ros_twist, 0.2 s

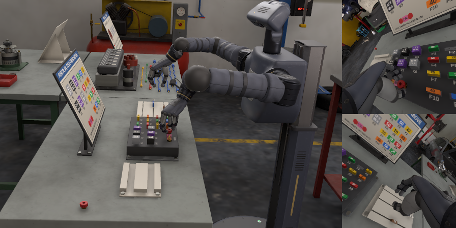R 480 -320 983, 0 0 -100, 100 -7 0, 23, tips 14 28 124, 24 66 125, 6 65 125, -10 40 66, -22 39 60. L 457 5 884, 0 -1 -100, -81 -58 0, 29, tips 15 -24 124, 24 -69 126, 6 -68 125, -10 -40 66, -22 -39 59. Base. Camera 657 1616 1554, -12 -93 -35, -99 11 5

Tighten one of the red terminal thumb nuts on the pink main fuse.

right_twist: {linear: {x: 0.000, y: 0.000, z: 0.000}, angular: {x: 0.00, y: 0.00, z: 0.00}}
right_gripper: {position: 0.023}
right_thumb: {thumb_x: 0.000, thumb_y: 0.000, thumb_z: 0.000}
right_index: {index_x: 0.000, index_y: 0.000, index_z: 0.000}
right_middle: {middle_x: 0.000, middle_y: 0.000, middle_z: 0.000}
right_ring: {ring_x: 0.000, ring_y: 0.000, ring_z: 0.000}
right_little: {little_x: 0.000, little_y: 0.000, little_z: 0.000}
left_twist: {linear: {x: 0.001, y: 0.001, z: -0.002}, angular: {x: 0.01, y: -0.01, z: 1.94}}
left_gripper: {position: 0.020}
left_thumb: {thumb_x: 0.000, thumb_y: -0.010, thumb_z: 0.000}
left_index: {index_x: 0.000, index_y: 0.015, index_z: 0.000}
left_middle: {middle_x: 0.000, middle_y: 0.010, middle_z: 0.000}
left_ring: {ring_x: 0.000, ring_y: 0.000, ring_z: 0.000}
left_little: {little_x: 0.000, little_y: 0.000, little_z: 0.000}
cmd_vel: {linear: {x: 0.000, y: 0.000}, angular: {z: 0.00}}
